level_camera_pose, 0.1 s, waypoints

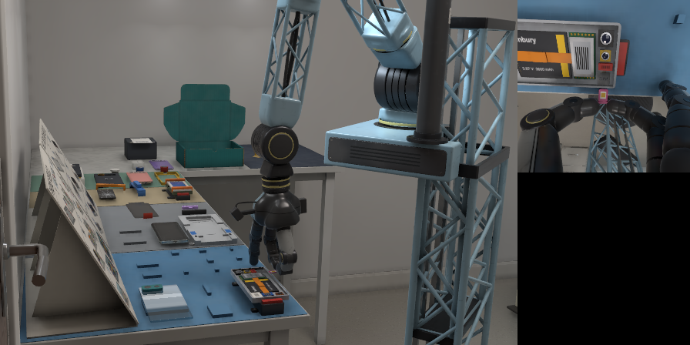R 61 504 1383, 8 100 1, -28 1 96, 9, tips 0 -19 158, 30 95 176, 0 14 161, -30 94 176. Base. Camera 1336, 1 21 98, 100 -3 0
R515626596508600501472501596009t500500500i500500500m500500500r500500500 B500500500

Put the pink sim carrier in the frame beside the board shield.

R514626595507600501472501596000t500508495i500501500m500487492r500501500
